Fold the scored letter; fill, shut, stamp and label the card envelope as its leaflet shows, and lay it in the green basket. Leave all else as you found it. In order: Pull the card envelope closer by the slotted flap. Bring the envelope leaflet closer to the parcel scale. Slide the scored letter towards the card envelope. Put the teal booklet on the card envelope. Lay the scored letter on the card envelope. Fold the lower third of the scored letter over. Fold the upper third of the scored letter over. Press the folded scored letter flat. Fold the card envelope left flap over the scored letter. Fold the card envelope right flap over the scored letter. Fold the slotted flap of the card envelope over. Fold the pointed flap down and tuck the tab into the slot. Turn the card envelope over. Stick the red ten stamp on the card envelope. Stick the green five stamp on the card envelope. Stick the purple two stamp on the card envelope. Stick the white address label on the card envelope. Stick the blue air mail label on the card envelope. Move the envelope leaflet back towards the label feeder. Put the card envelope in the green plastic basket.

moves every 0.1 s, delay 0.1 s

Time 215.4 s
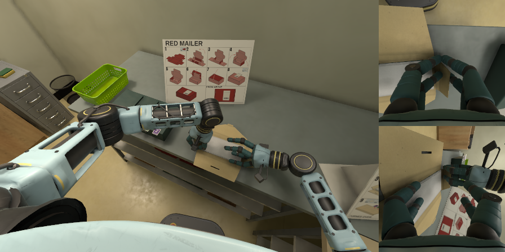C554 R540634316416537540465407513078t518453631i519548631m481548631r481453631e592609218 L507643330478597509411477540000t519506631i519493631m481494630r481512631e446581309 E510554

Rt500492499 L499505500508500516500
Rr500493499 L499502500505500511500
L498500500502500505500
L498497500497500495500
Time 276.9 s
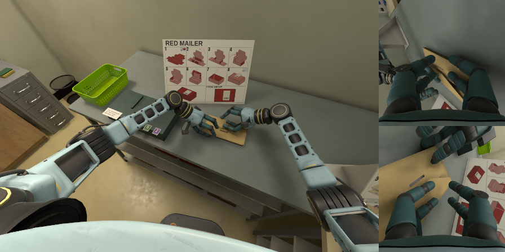C554 R541638357425557533470426559024t519480631i519520631m481520631r481485630e586601263 L524639344576561477448578535024t519520631i519480631m481481631r481520631e432594300 E510554

Rr500489502
Rr500488503 L501503497499500500500
Rr500487503 L505503497500496500500
Rr500486503 L509502495502492499500
Rr500485503 L514502494501492499500
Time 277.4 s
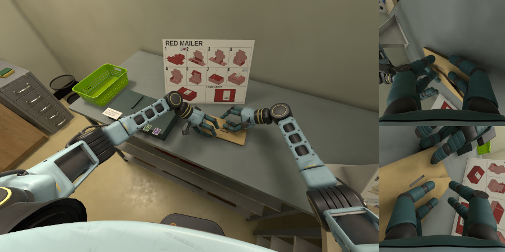C554 R541637358425557533470425559024t519480631i519520631m481520631r481484630e586601263 L525639344577561481446578533024t519520631i519480631m481481631r481521631e431595299 E510554

Rr500484503 L516503494
Rr500483503 L514503497498499500500r500511502
R498504499 L510504500497500501500r500510502
R497500501r500482503 L506504501
